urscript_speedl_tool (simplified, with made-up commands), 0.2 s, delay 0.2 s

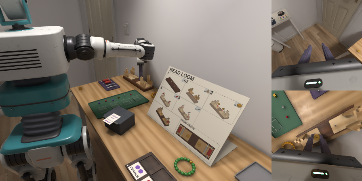R 26 518 1173, 0 100 -1, 6 1 100, 27. L -829 272 1090, -2 71 70, 100 0 4, 46. Camera 586, -1 47 88, 100 2 0

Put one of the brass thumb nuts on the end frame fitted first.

right: speedl(in_tool([-0.008, 0.001, 0.014, 0.00, 0.00, 0.00]), a=5)
right: rq_move(226)
left: speedl(in_tool([0.000, 0.000, 0.000, 0.00, 0.00, 0.00]), a=5)
left: rq_move(163)
